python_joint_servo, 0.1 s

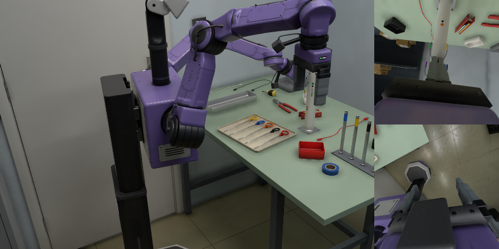R joints 161 -17 -64 83 71 -129 -11, 357 -449 477, 0 0 -100, 0 -100 0, 94. L joints 121 29 57 89 52 61 -122, 704 149 245, 77 4 -64, -6 100 0, 2. Torso joints 703. Base. Camera -170 -1299 882, 20 87 -45, 96 -26 -6
right.servo_j([2.816, -0.297, -1.125, 1.446, 1.244, -2.256, -0.186])
right.gripper.move(0.094)
left.servo_j([2.119, 0.510, 1.000, 1.545, 0.911, 1.058, -2.126])
left.gripper.move(0.002)
torso.move(0.703)
base.move(0.000, 0.000, 0.000)

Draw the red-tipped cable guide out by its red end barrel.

right.servo_j([2.816, -0.297, -1.125, 1.446, 1.244, -2.255, -0.188])
left.servo_j([2.164, 0.513, 1.024, 1.575, 0.932, 1.123, -2.071])
left.gripper.move(0.000)
